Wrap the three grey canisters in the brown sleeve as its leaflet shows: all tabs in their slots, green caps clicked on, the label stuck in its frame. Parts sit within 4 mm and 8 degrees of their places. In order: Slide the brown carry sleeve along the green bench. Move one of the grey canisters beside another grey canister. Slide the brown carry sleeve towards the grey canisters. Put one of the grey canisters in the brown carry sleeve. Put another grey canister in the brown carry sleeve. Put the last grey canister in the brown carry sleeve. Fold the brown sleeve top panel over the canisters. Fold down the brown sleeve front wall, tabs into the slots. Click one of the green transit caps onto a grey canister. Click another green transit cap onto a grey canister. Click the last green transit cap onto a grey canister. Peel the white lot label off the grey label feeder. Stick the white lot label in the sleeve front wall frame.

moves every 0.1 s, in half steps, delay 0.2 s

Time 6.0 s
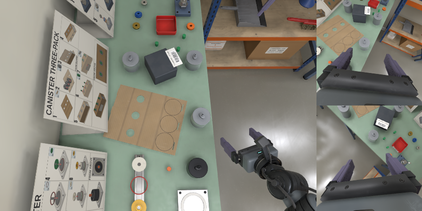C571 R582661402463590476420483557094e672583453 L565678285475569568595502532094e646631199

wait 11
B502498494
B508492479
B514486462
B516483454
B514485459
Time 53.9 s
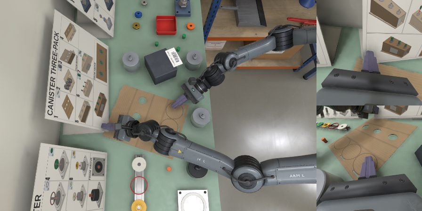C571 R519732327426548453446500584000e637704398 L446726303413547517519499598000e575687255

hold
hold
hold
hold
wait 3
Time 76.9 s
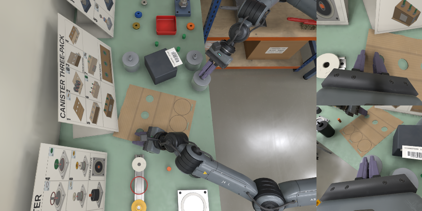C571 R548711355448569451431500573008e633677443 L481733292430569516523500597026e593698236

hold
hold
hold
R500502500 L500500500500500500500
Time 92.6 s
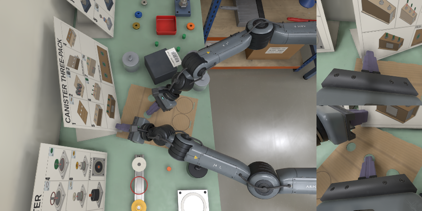C571 R492733320440571463448500585000e599679385 L460727303415546524527499596000e589691251

R531560519
L500522473
R531562519
hold
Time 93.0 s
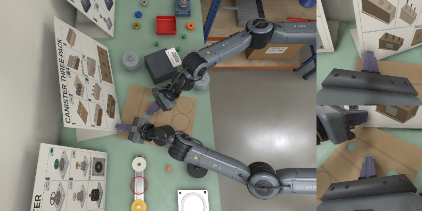C571 R492733320440570463448500585000e599679385 L460727303415546525527499596000e589692251

hold
L500522473
hold
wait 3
R533562521
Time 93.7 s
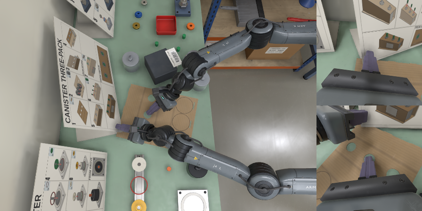C571 R492733320440570463448500585000e599679386 L460727303415546525528498596000e589692250

hold
hold
hold
hold
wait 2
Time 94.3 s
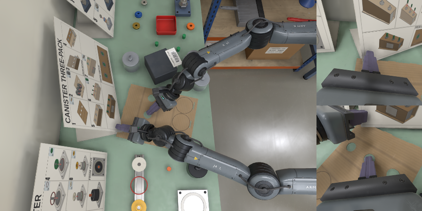C571 R492733320439570463448500585000e599679386 L460727303415546525528498596000e589692250

hold
hold
hold
hold
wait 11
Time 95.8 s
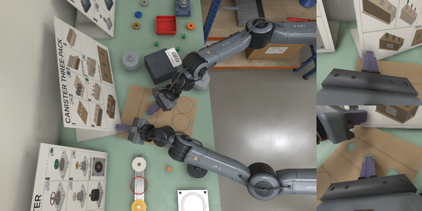C571 R492733320439570463448500585000e599679386 L460727302415546525527499596000e589692250

hold
hold
hold
hold
hold
hold
hold
hold
hold
R533562521
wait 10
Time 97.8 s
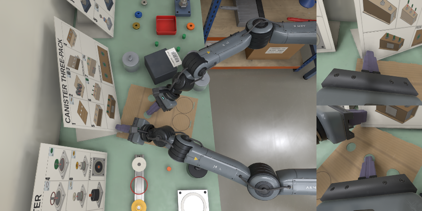C571 R492733320439570463448500585000e599679386 L460726302415546525527499596000e589692250

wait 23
R535562520
R535564520
hold
hold
R538564520
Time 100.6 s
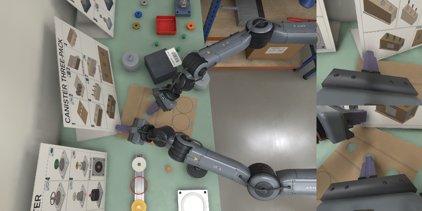C571 R492733320439570463448500585000e599680386 L460726302415546524527499596000e589692250

hold
R538566520 L500524482
hold
R540566519
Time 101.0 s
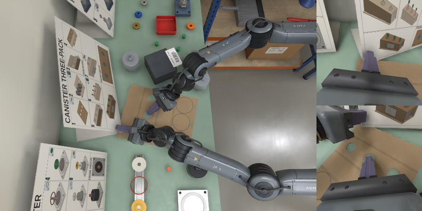C571 R492733320439570463448500586000e599680387 L460726302415546524527499596000e589692250

hold
R541568520
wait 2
R542568518 L499524483497498500500
hold
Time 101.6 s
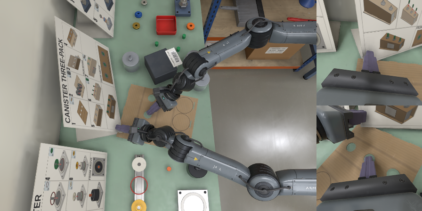C571 R493733320438569463448500586000e599680387 L460726302415546524527499596000e589692249

hold
hold
hold
hold
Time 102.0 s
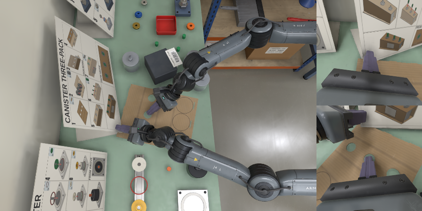C571 R493733320438569463449500586000e599680387 L460726302415546525528499596000e589692249

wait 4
L499524483498496499500
hold
hold
hold
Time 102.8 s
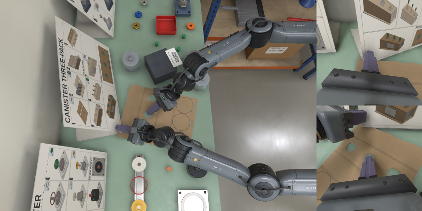C571 R493733320438569463449500586000e599680388 L460726302415546525528499596000e589692249

R542570518
L500524484
hold
hold
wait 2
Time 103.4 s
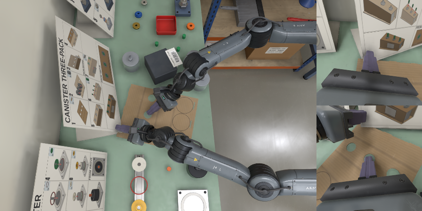C571 R493733320438569463449500586000e599680388 L460726302415547525528499596000e589692249

hold
hold
hold
hold
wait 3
